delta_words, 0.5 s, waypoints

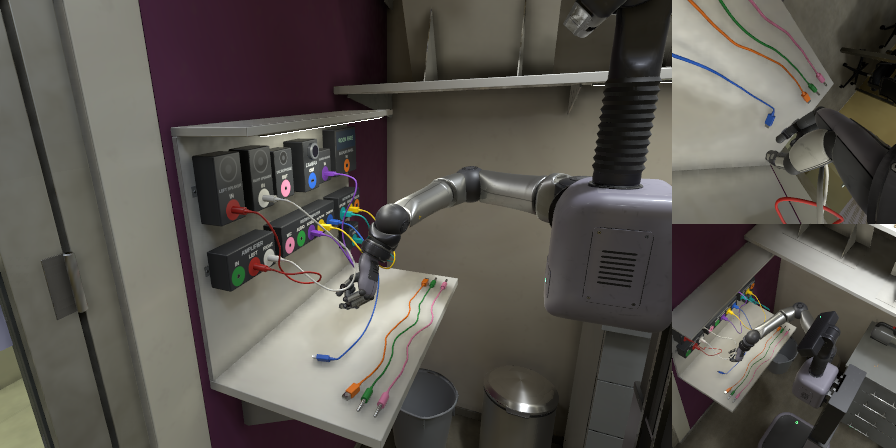R -2 412 785, -78 57 25, 19 60 -77, 7, tips 13 25 104, 13 53 106, 5 36 63, -9 34 55. Base. Camera 534, -1 30 96, 100 4 0

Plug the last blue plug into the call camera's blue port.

R right 2 down 51 near 53 tipnear 32 cw 18 tipleft 8 open 7t500495501i500505500m499500500r500499501 B500500500
